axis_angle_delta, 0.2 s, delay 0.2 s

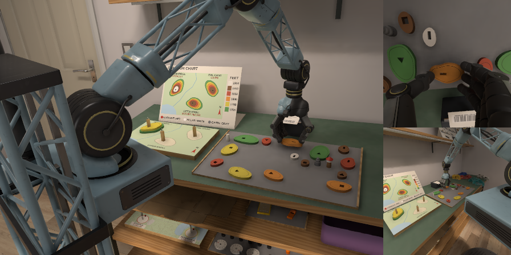R 830 -60 52, 0 0 -100, -19 98 0, 62, tips 0 -41 175, 30 38 178, 0 44 178, -30 38 177. Base. Camera -219 -661 661, 59 69 -42, 73 -68 -9

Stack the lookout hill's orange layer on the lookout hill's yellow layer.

position: -3.6 7.5 8.1; rotation: 0.00 -0.01 -1.00 15.5; gripper: 4.8; thumb: 0.0 0.5 -0.1; index: 0.0 0.0 0.0; middle: 0.0 -0.7 -0.1; ring: 0.0 0.0 0.0
base: 0.0 0.0 0.0
